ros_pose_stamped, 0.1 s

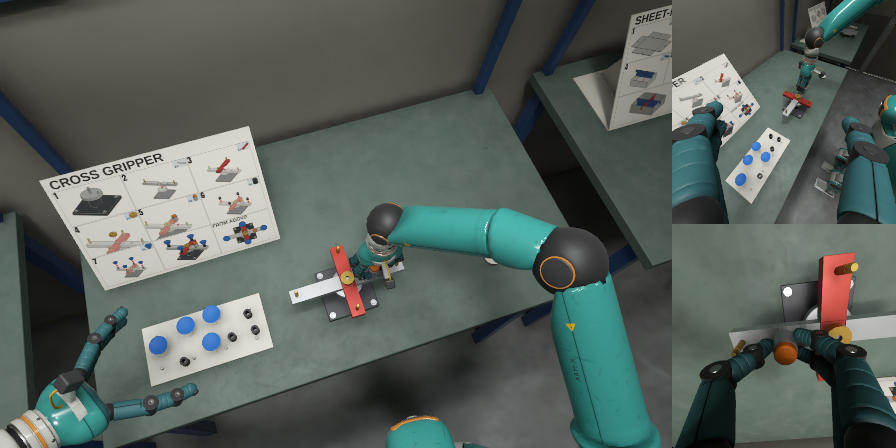R 506 -62 104, 1 1 -100, 5 100 1, 21, tips 0 -20 146, 12 18 147, -12 18 146. L 387 339 403, 45 -75 -48, -86 -51 -2, 126, tips 0 75 145, 12 -74 147, -12 -74 147. Base. Camera 198 133 1108, 39 -13 -91, -30 -95 1
right_pose: {position: {x: 0.5058, y: -0.0618, z: 0.1039}, orientation: {x: 0.026, y: 1.000, z: 0.005, w: 0.006}}
right_gripper: {position: 0.0207}
right_thumb: {thumb_x: 0.0000, thumb_y: -0.0196, thumb_z: 0.1458}
right_index: {index_x: 0.0115, index_y: 0.0180, index_z: 0.1468}
right_middle: {middle_x: -0.0115, middle_y: 0.0185, middle_z: 0.1463}
left_pose: {position: {x: 0.3873, y: 0.3386, z: 0.4035}, orientation: {x: 0.746, y: -0.430, z: 0.446, w: 0.245}}
left_gripper: {position: 0.1261}
left_thumb: {thumb_x: 0.0000, thumb_y: 0.0751, thumb_z: 0.1454}
left_index: {index_x: 0.0115, index_y: -0.0741, index_z: 0.1465}
left_middle: {middle_x: -0.0115, middle_y: -0.0741, middle_z: 0.1465}
base: {forward: 0.0000, left: 0.0000, turn_left: 0.000}

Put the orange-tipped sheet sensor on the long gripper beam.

right_pose: {position: {x: 0.5067, y: -0.0620, z: 0.1039}, orientation: {x: -0.196, y: 0.981, z: 0.002, w: 0.004}}
right_gripper: {position: 0.0286}
right_thumb: {thumb_x: 0.0000, thumb_y: -0.0246, thumb_z: 0.1458}
right_index: {index_x: 0.0115, index_y: 0.0230, index_z: 0.1468}
right_middle: {middle_x: -0.0115, middle_y: 0.0235, middle_z: 0.1463}
left_pose: {position: {x: 0.3876, y: 0.3385, z: 0.4033}, orientation: {x: 0.746, y: -0.430, z: 0.446, w: 0.245}}
base: {forward: 0.0001, left: -0.0001, turn_left: 0.000}
